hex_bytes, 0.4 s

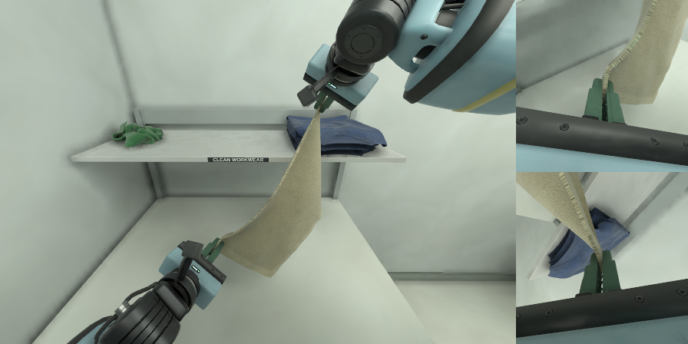R 146 48 452, 3 55 83, -80 -49 35, 4. L -97 351 322, 27 25 93, 80 48 -36, 3. Base. Head 0 26. Camera 1441, 0 44 90, 100 0 0

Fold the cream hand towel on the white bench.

8AD6C78C776383B93BF2074471E8007E07AC945FFF800800800800800
